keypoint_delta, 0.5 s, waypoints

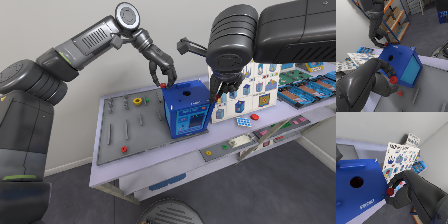R 156 254 306, 2 100 1, 60 -2 80, 27, tips 15 26 125, 24 68 126, 6 68 125, -10 40 66, -21 39 59. L -26 254 391, 2 100 1, -96 1 29, 26, tips 15 -26 125, 24 -68 126, 6 -67 125, -10 -40 66, -22 -39 59. Base. Head 12 38. Camera 471, -2 73 68, 100 3 0

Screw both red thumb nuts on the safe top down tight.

R501497499519499495479500503t499500500i501498499m499500500r500500500l500500499 L500500499504500480498500521t501500500i500500500m500500500r500500500l500500500 B500500499
